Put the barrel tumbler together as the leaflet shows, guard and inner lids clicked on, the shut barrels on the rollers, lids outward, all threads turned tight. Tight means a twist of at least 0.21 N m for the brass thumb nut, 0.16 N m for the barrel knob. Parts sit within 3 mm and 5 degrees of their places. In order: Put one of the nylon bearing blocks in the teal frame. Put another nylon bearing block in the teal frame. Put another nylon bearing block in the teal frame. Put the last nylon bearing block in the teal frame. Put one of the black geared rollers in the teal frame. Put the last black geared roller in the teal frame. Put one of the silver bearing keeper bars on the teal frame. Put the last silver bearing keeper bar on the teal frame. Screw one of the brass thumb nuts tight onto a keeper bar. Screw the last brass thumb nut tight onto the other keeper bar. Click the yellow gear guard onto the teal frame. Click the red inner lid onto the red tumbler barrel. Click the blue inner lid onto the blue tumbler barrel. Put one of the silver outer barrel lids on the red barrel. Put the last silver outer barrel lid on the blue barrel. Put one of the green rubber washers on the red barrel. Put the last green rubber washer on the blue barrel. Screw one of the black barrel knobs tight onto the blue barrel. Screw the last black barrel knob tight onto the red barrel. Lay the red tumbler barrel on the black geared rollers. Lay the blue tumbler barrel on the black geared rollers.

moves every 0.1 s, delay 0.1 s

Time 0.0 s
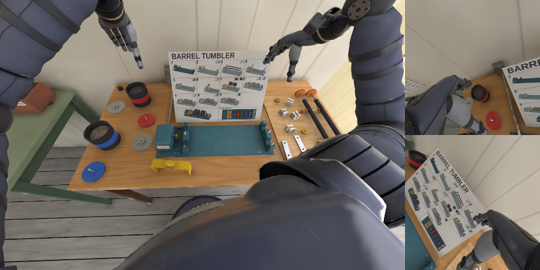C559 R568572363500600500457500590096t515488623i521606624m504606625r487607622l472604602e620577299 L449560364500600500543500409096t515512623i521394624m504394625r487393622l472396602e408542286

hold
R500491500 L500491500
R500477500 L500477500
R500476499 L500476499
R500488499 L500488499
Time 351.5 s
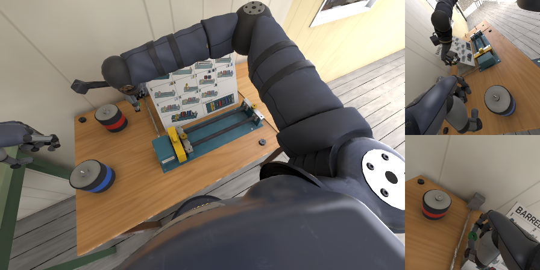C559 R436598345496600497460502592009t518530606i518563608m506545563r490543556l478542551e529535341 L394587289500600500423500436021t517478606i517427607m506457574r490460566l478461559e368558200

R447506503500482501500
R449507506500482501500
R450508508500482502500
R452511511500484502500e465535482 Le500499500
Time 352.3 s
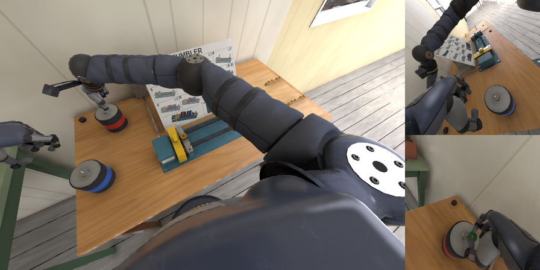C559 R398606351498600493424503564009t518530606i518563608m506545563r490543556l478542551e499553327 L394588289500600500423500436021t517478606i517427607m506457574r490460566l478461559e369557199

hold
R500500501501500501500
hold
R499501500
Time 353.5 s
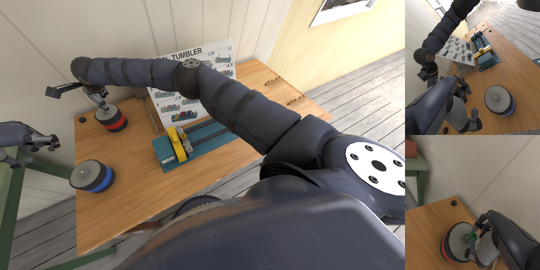C559 R397608352497600495423501564009t517530606i518563608m506545563r490543556l478542551e496555325 L394587289500600500423500436021t517478606i517427607m506457574r490460566l478461559e368557199

R500505499
R500503501500500499500
R500502500
R501502500
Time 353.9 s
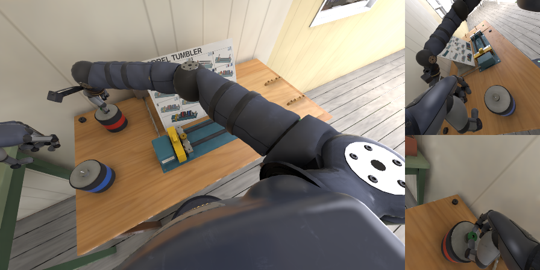C559 R396610352498600496423502564009t517530606i518563608m506545563r490543556l478542551e496556325 L394587289500600500423500436021t517478606i517427607m506457574r490460566l478461559e368557199

hold
hold
hold
R501502500
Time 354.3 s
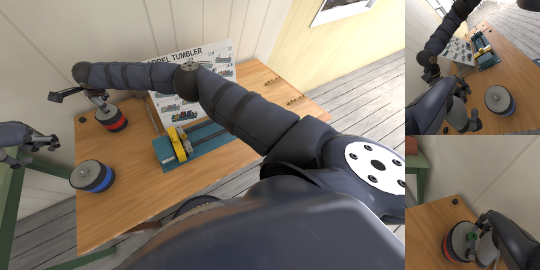C559 R396611352498600496423502564009t517530606i518563608m506545563r490543556l478542551e496556324 L394587289500600500423500436021t517478606i517427607m506457574r490460566l478461559e368557199

R501505500
R501506500
R501506500
R501504500
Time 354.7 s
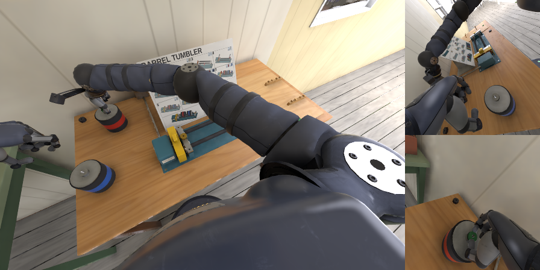C559 R397612352498600496423502564009t517530606i518563608m506545563r490543556l478542551e496557324 L394587289500600500423500436021t517478606i517427607m506457574r490460566l478461559e368557199

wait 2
Rt500502499i501496498
Rt500499500i500499500
Rt500498500i500502500
Rt500497501i500503500
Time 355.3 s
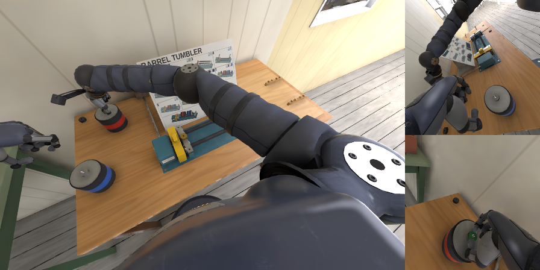C559 R397613352498600496423502564009t517530606i518563608m506545563r490543556l478542551e496557324 L394587289500600500423500436021t517478606i517427607m506457574r490460566l478461559e368557199

Rt499496500i499504500
R499499500t499494501i499507500m500499503r500499502l500499501
Rt500495500i499505500m500500506r501496503l501498505
Rm500499507r500499505l500499503
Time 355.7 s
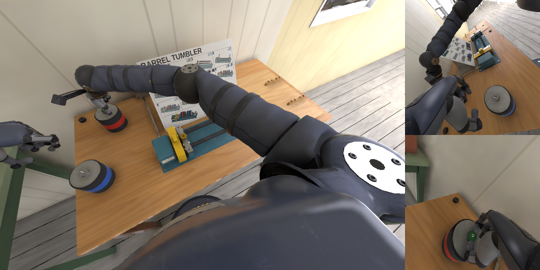C559 R397613352499600496423502564016t516525607i517568608m506544564r490543556l478542551e495558324 L394587289500600500423500436021t517478606i517427607m506457574r490460566l478461559e368557199

Rm500500506r500499503l501498505
Rm500500505r500501505l501499504
hold
Rr500501503
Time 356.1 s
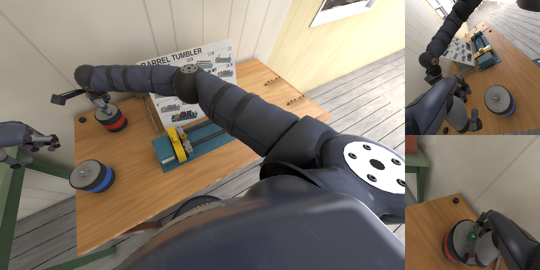C559 R396613352498600496423502564020t517522607i517571608m506544572r490541561l479539557e495558324 L394587289500600500423500436021t517478606i517427607m506457574r490460566l478461559e368557199

Rm500500501r500500502l500500501
R501499500l500500501
R501491500r500499501
R500478500r500499501
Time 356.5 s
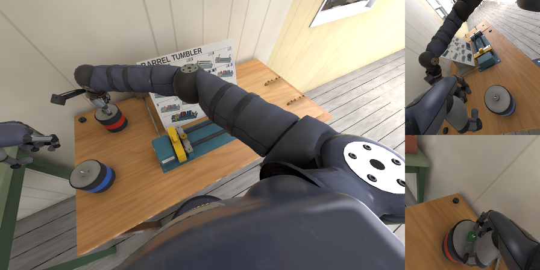C559 R397612352498600496423502564020t517522607i517571608m506544574r490541565l479539559e496557324 L394587289500600500423500436021t517478606i517427607m506457574r490460566l478461559e368557199

R509475495500503500500
R524483487500508500500
R538493483500512500500
R546498485500516500500e537497524
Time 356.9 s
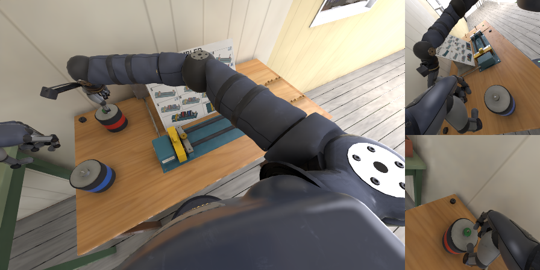C559 R403604348498600496429501570020t517522607i517571608m506544574r490540566l479539559e501552329 L394587289500600500423500436021t517478606i517427607m506457574r490460566l478461559e368557200

R551500488500518499500e536501521 Le500501500
R552501491500518499500e533501517
R552502493500518499500e534499515
R553504494499519499500e531499512
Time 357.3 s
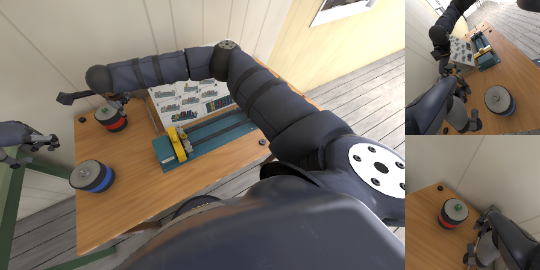C559 R425604343496600498449500586020t517522607i517571608m506544574r490540566l479539559e517552339 L394587289500600500423500436021t517478606i517427607m506457574r490460566l478461559e368557199

R553504496499519499500e530500510
R552504497500519499500e530496509
R553505497500519498500e528494508
R553504497499519498500e528497506
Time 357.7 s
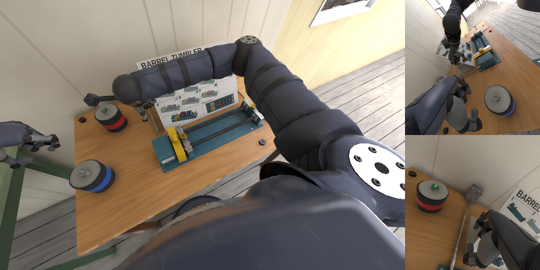C559 R448605341496600499475500597020t517522607i517571608m506544574r490540566l479539559e531551343 L394587289500600500423500436021t517478606i517427607m506457574r490460566l478461559e368557199

R552504497499519499500e530501505
R553505498500519499500e531503504
R553506499500519498500e530499503
R553506499499518498500e529488501 Le500501500
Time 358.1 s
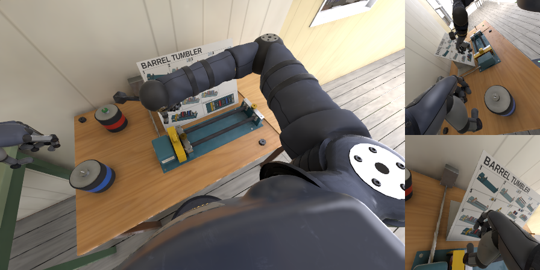C559 R471607340496600500503500600020t517522607i517571608m506544574r490540566l479539559e544551346 L394587289500600500423500436021t517478606i517427607m506457574r490460566l478461559e368557199

R553505499499518499500e530476499
R553505499500519499500e528477497
R553505500500520499500e530482496
R553505500499519499500e533491494
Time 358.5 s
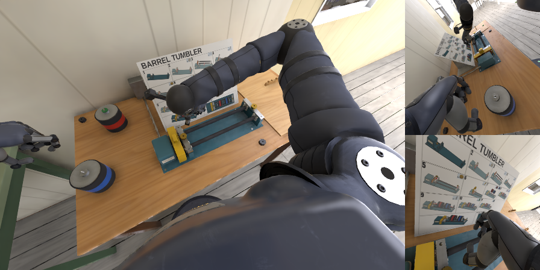C559 R493609340497600501531500595020t517522607i517571608m506544574r490540566l479539559e558543345 L394587289500600500423500436021t517478606i517427607m506457574r490460566l478461559e368558200

R546505500499516499500
R526504500499510499500
R508501500
hold
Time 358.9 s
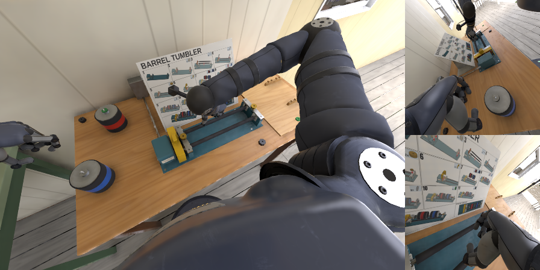C559 R508611340497600501548501587020t517522607i517571608m506544574r490540566l479539559e570542343 L393587289500600500423500436021t517478606i517427607m506457574r490460566l478461559e368558199

R499500500500500499500
R507501500500502499500
R527503501500509500500
R545505501500516500500
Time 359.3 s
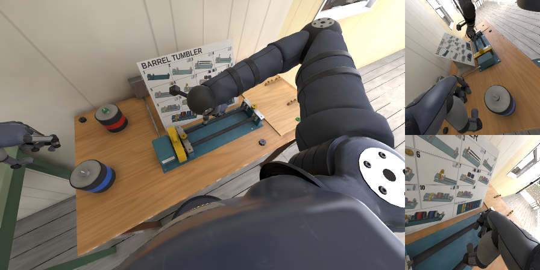C559 R511611340498600501551500586020t517522607i517571608m506544574r490540566l479539559e571542343 L394588289500600500423500436021t517478606i517427607m506457574r490460566l478461559e368558199

R553506501500518500500e544503484
R553506501500518499500e545502481
R551505502500519499500
R550506502500519499500
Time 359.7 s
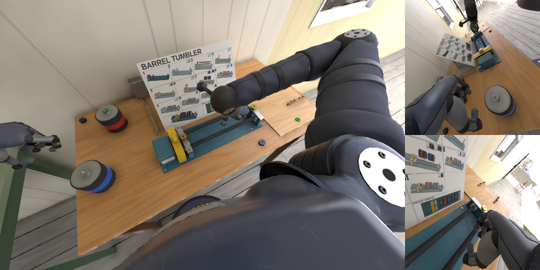C559 R534615341498600501572500569020t517522607i517571608m506544574r490540566l479539559e589545336 L394588289500600500423500436021t517478606i517427607m506457574r490460566l478461559e368558199

R551506503500518499500
R552506503499518500500
R553506503500519500500
R552506503500518499500
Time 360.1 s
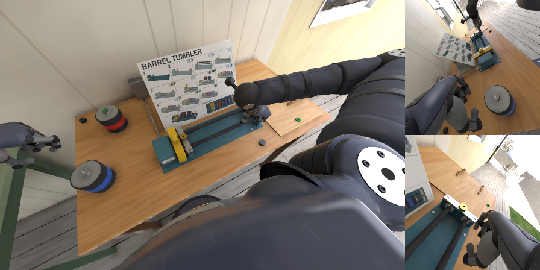C559 R556617342498600501589501546020t517522607i517571608m506544574r490540566l479539559e608548322 L394588289500600500423500436021t517478606i517427607m506457574r490460566l478461559e368558199

R551506504500518499500
R551507505500518499500
R551507505500518499500e521508465
R551507505500518499500e516508468
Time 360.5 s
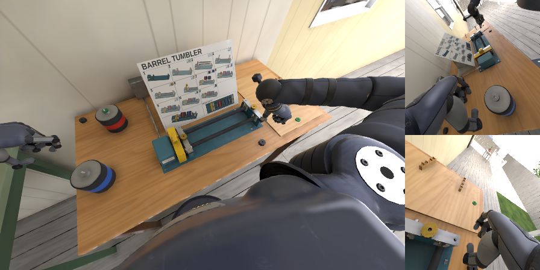C559 R579620344500600501598500520020t517522607i517571608m506544574r490540566l479539559e622551305 L394588289500600500423500436021t517478606i517427607m506457574r490460566l478461559e368558199

R551507506500519500500e512506472
R550508508500519500500e508505478
R550509510500518499500
R549509512500517499500
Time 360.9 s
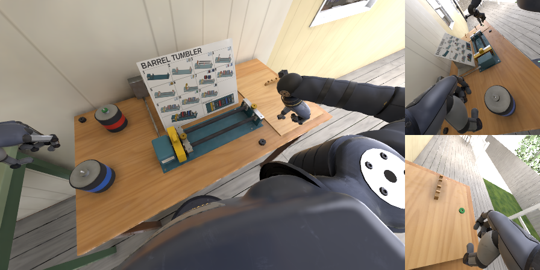C559 R602623347499600500600501491020t517522607i517571608m506544574r490540566l479539559e628553293 L394587289500600500423500436021t517478606i517427607m506457574r490460566l478461559e368558200

R547510515500516500500
R541510517500515500500
R526508513500510499500
R512505509500504499500
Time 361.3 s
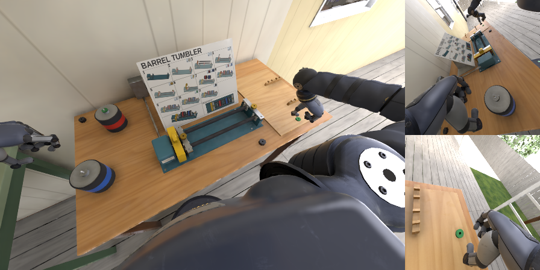C559 R621627353499600500595501468020t517522607i517571608m506544574r490540566l479539559e628553292 L394587289500600500423500436021t517478606i517427607m506457574r490460566l478461559e368558199

R504502504
hold
R500500500
R499500501
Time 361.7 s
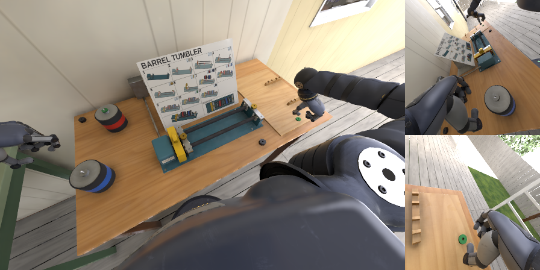C559 R623628355500600500594500467020t517522607i517571608m506544574r490540566l479539559e627553294 L394587289500600500423500436021t517478606i517427607m506457574r490460566l478461559e368558199

L500500500
hold
hold
hold
R500512503500501500500
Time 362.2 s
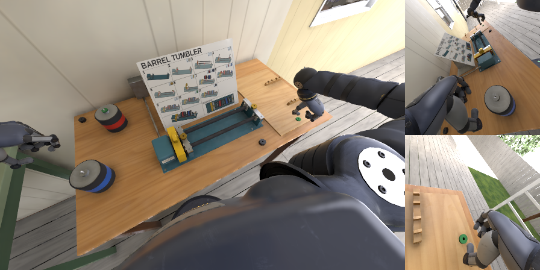C559 R623628355500600500594500467020t517522607i517571608m506544574r490540566l479539559e627553294 L394587289500600500423500436021t517478606i517427607m506457574r490460566l478461559e368558199

R500523506
R499522506
R500514502
R500507499
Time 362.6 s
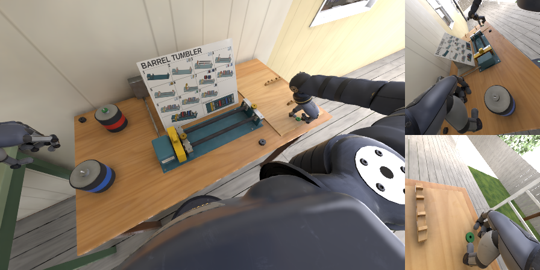C559 R622635357500600500594500466020t517522607i517571608m506544574r490540566l479539559e625552299 L394587288500600500423500436021t517478606i517427607m506457574r490460566l478461559e368558199

R500503499
hold
hold
Rt500504500i500497501
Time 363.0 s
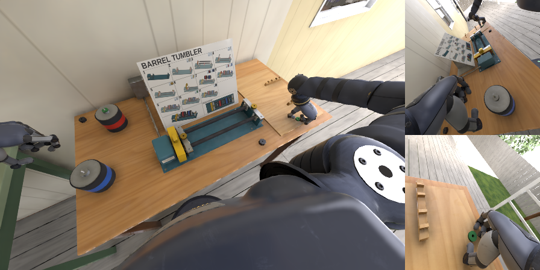C559 R623637357500600500594500466020t517522606i517571607m506544574r490540566l479539559e625552300 L394587289500600500423500436021t517478606i517427607m506457574r490460566l478461559e368558200

Rt500505500i500496501
hold
Ri500496501
Rt500502500i500496501
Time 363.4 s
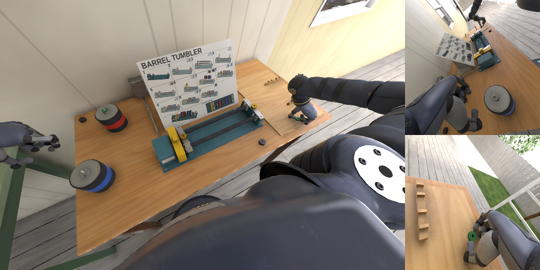C559 R623637357500600500594500466015t517526606i517568607m506544574r490540566l479539559e625552300 L394587289500600500423500436021t517478606i517427607m506457574r490460566l478461559e368558200

Ri500496501
Rt501503500i501496500
Rt501503500i501496500
Rt500501500i500500501
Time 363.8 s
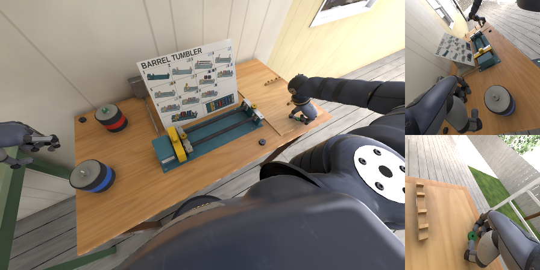C559 R623637357500600500594500466010t517528606i518564607m507544574r490540566l479539559e625552300 L394587289500600500423500436021t517478606i517427607m506457574r490460566l478461559e368558200

Ri500499500
Rt500503499i500496499m500500497r500500497l500500498
Rt501505498i501495498l501500497
Rm500500497r500500497
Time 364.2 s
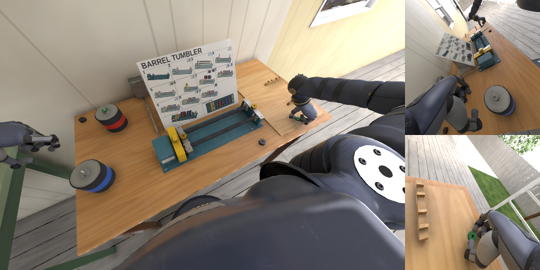C559 R623637357500600500594500466009t517529606i518563607m507544572r490540564l479539558e625552300 L394587289500600500423500436021t517478606i517427607m506457574r490460566l478461559e368558200

Rt500505498i501493498m500500497r500500497l501501498
Rm500500497r500500497l500500498
Rm500500497r500500497l500500498
Rm500500497r500500497l500500498
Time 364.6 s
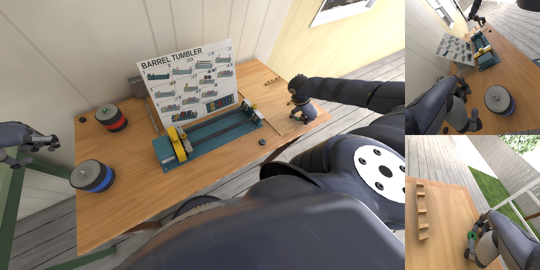C559 R623637357500600500594500466009t518530606i518563607m507544569r490540561l479540555e625552300 L394587289500600500423500436021t517478606i517427607m506457574r490460566l478461559e368558200

R500500500 L499499499500499500500
R500491500m500500497r500501498l500501498 L488497488500495500500
R498479502 L477495475500491500500
R487470511501496500500 L472494468500488500500
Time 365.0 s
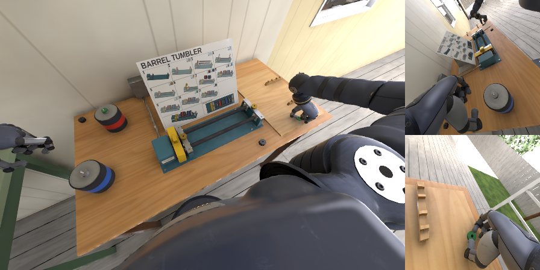C559 R622634357500600500594500466008t518530606i518563608m507544565r491541558l479540553e625552298 L390587285500600500427500432021t517478606i517427607m506457574r490460566l478461559e369556195

R474468521501492500500m500501498r499501499l500501499 L471496467501488500500
R462473521500487500500 L471502470500489500500
R454478515500482500500 L475508475499490500500
R451482508500480500500r500501499l500500499 L485506485500494500500
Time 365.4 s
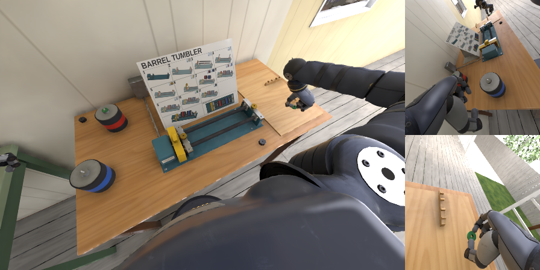C559 R610622365500600501598500481009t518530606i518563608m507545563r490542557l478542552e624551302 L378586272500600500440500420021t517478606i517427607m506457574r490460566l478461559e375545179

R450484503500479500500 L495502494
R449486500500478500500
R448487499500477500500e490493515 Le501500500
R447490497500476501500e488492517 L500500500
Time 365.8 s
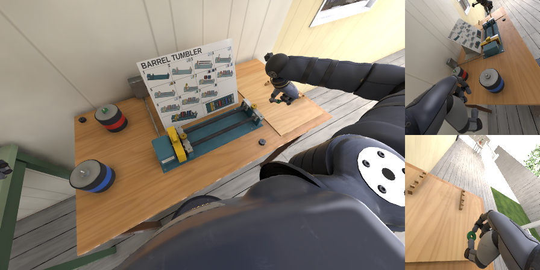C559 R587615366500600501599500514009t518530606i518563608m507545563r490542556l478542551e620550308 L375587269500600500443500418021t517478606i517427607m506457574r490460566l478461559e378541175

R447490494501476501500e487492517
R448492491500476501500 Le500502499
R448492491500476501500
R448493491500476501500
